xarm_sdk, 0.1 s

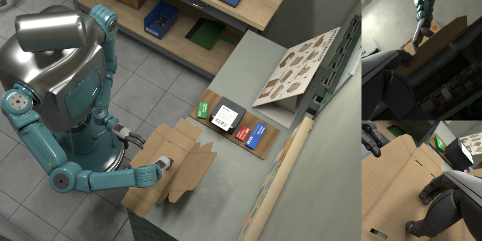R 587 -92 867, 3 -1 -100, 12 99 -1, 50, tips 15 16 124, 20 84 125, 4 78 125. L 428 -37 789, 81 -10 -58, -59 -1 -81, 96, tips 16 36 106, 21 -129 107, 2 -128 109. Base. Camera 815 -506 2209, -19 43 -88, 85 52 8
right.set_servo_cartesian([586.9, -92.2, 867.1, -179.4, 1.6, 173.4])
right.set_gripper_position(440)
right.move_thumb(15.0, 16.1, 124.1)
right.move_index(19.7, 83.9, 124.5)
right.move_middle(3.9, 77.6, 124.7)
left.set_servo_cartesian([427.9, -37.1, 788.8, -125.6, -3.8, -94.4])
left.set_gripper_position(850)
left.move_thumb(15.6, 36.3, 106.3)
left.move_index(21.1, -129.5, 107.2)
left.move_middle(2.0, -127.7, 109.1)
base.move(0.0, 0.0, 0.0)

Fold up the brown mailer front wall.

right.set_servo_cartesian([584.7, -92.5, 852.8, -177.4, 1.3, 173.5])
right.set_gripper_position(425)
right.move_thumb(15.5, 21.6, 123.6)
right.move_index(21.2, 83.5, 125.6)
right.move_middle(3.6, 76.8, 125.0)
left.set_servo_cartesian([435.5, -37.7, 815.9, -129.9, -3.8, -94.4])
left.move_thumb(15.4, 35.9, 106.8)
left.move_index(21.1, -129.5, 107.1)
left.move_middle(5.0, -132.2, 107.6)
base.move(0.0, -0.1, 0.0)
